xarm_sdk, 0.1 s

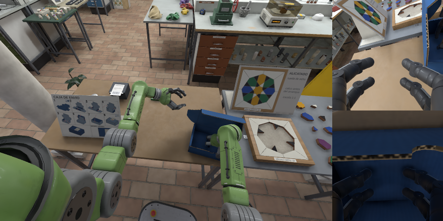R 524 -179 23, 26 -1 -96, 7 100 1, 49, tips 19 -33 146, 18 32 146, -18 33 147, -18 -32 147. L 673 54 189, 32 -82 -47, -92 -15 -37, 44, tips 18 30 147, 18 -30 146, -18 -30 146, -18 30 147. Base. Camera 105 19 810, 60 14 -79, 22 -97 0
right.set_servo_cartesian([523.6, -178.7, 22.9, 179.2, 15.2, 175.5])
right.set_gripper_position(331)
right.move_thumb(18.6, -32.7, 146.4)
right.move_index(18.4, 32.3, 146.4)
right.move_middle(-18.4, 32.6, 146.6)
right.move_ring(-18.4, -32.5, 146.7)
left.set_servo_cartesian([673.3, 53.9, 188.6, -141.9, -53.6, -112.9])
left.set_gripper_position(295)
left.move_thumb(18.2, 30.0, 146.5)
left.move_index(18.4, -29.8, 146.4)
left.move_middle(-18.4, -30.0, 146.5)
left.move_ring(-18.4, 29.8, 146.8)
base.move(0.0, 0.0, 0.0)

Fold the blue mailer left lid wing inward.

right.set_servo_cartesian([519.5, -178.6, 11.2, 177.8, 14.9, 175.0])
right.set_gripper_position(346)
right.move_thumb(19.6, -34.7, 147.4)
right.move_middle(-18.4, 32.9, 146.7)
right.move_ring(-18.4, -32.8, 146.7)
left.set_servo_cartesian([702.4, 17.3, 173.2, -151.0, -54.3, -97.5])
left.set_gripper_position(296)
left.move_thumb(18.2, 30.2, 146.6)
left.move_index(18.4, -29.5, 147.0)
left.move_middle(-18.4, -30.0, 146.4)
left.move_ring(-18.4, 30.1, 146.8)
base.move(0.0, -0.1, 0.0)
